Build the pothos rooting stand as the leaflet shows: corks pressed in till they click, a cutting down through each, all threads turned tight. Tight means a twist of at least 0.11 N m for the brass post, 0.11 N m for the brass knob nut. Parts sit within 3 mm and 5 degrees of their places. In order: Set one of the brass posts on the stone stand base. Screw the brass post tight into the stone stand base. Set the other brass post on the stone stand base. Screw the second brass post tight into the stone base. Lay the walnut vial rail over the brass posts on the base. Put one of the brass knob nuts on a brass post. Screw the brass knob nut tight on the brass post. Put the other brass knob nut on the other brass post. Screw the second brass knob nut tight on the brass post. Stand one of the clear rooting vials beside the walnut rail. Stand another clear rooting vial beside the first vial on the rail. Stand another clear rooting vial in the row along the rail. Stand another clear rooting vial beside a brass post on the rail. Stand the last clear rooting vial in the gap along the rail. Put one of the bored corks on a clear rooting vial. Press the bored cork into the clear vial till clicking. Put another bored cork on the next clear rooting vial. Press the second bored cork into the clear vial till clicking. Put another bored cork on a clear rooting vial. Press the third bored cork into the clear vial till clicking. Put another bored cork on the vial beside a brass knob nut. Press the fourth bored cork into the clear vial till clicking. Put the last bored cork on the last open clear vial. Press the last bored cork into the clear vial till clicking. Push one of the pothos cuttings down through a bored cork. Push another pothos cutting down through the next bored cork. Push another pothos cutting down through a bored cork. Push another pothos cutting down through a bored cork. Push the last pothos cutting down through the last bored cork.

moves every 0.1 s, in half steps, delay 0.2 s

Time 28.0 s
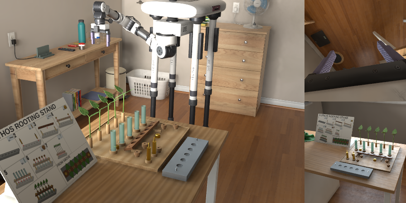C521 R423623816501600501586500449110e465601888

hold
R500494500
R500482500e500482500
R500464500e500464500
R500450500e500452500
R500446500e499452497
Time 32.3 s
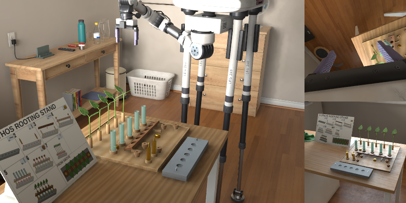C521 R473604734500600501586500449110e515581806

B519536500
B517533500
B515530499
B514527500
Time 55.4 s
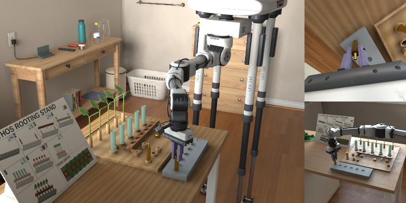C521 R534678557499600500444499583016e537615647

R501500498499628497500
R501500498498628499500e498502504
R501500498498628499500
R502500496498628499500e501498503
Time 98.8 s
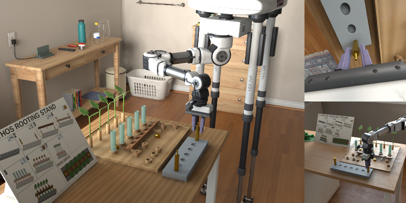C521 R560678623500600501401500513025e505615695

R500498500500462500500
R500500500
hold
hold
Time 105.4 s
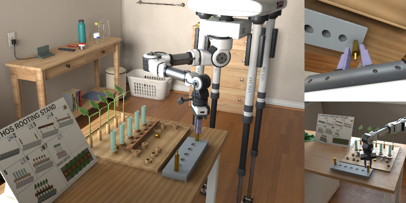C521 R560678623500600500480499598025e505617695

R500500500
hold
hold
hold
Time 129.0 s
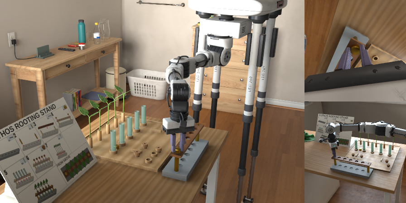C521 R534668557500600500406500467025e536611647

hold
R500498500500480500500
R500500500500448500500
R500502500500416500500
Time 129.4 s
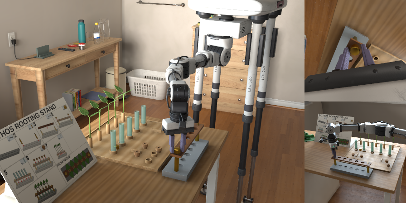C521 R533669557500600500406500466032e536612648

R500500500500392500500e500498500
R500500500500380500500
R501498498499376502500
R500500500499376502500
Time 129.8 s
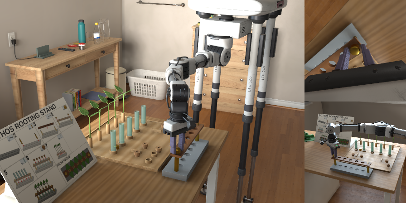C521 R533669557500600500443500418032e536612647

R500500500499376502500
R500500500502376501500e503492499
R501500498502374501500
R501500498500374500500
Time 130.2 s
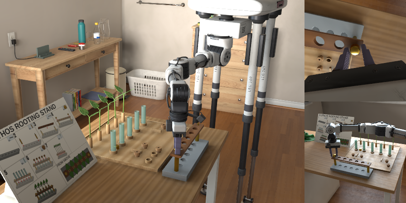C521 R533669557500600500526500403032e536612648

R500502500500376500500e497498501
R499500502499376502500
R500498500499376502500
R500500500502374501500e501498498
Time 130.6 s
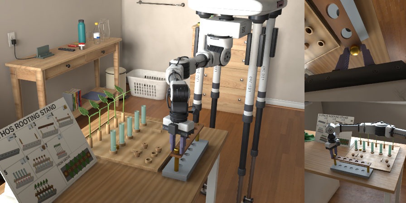C521 R533669557500600500595500468032e536611647

R500502500502374501500
R500500500499376502500
R500500500500376500500e498500499
R498500499499376502500
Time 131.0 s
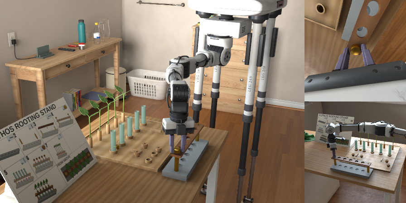C521 R534669557500600500590500543032e537612647

R500500500499374502500
R502500501500374500500
R500500500502376501500e502494496
R501500498501376503500
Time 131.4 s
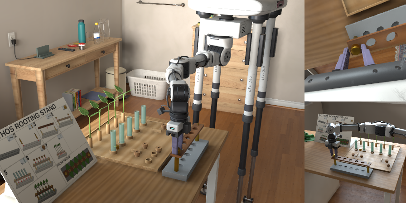C521 R534669557500600500524500597032e536612648

R498498499499376502500
R500500500500382500500e497500501
R498500499500398500500
R500500500500426500468
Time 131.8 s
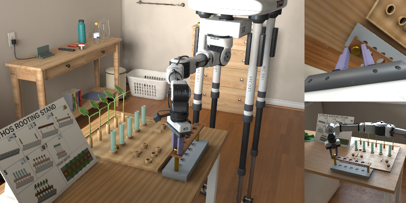C521 R534669557500600500442500581032e537611647

R502500501500464500500
hold
hold
R498500499500500500500
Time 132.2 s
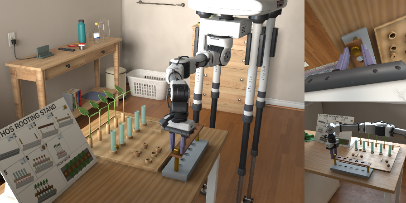C521 R534669557500600500413500549031e537611647

hold
R500500500500518500500
R500500500500550500500e497496501
R500500500500584500500
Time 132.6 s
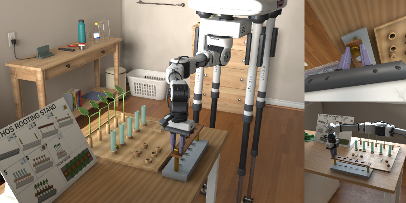C521 R533669557500600500413500550024e537611647

R500500500500608500500
R501500498500620500500e497500501
R501500498498624499500
R501500498498626499500e497498501
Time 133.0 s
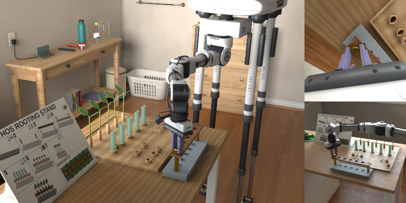C521 R533669557499600501468499595024e537611647

R501500498499626497500
R501500498498624499500
R501500498498624499500
R501500498498624499500
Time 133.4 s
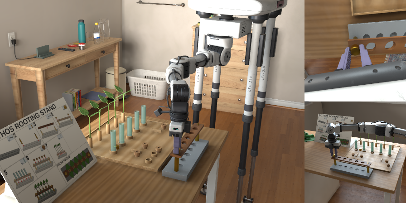C521 R533669557500600501543500590024e536612647

R499500497498626499500
R500500496498626499500e501490498
R500500496499626497500
R499500497498624499500
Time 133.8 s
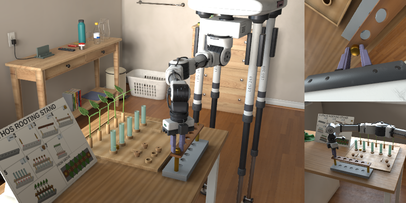C521 R534669557500600500597500525024e536612647

R499500497498624499500
R499500497498626499500
R499500497498626499500
R499500497498626499500
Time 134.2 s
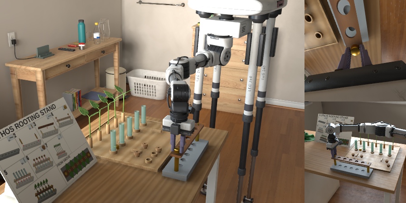C521 R534669557500600501581501442024e537613647

R499500497498624499500e497484501
R499500497498624499500
R497500496498626499500
R499500497498626499500e497500501
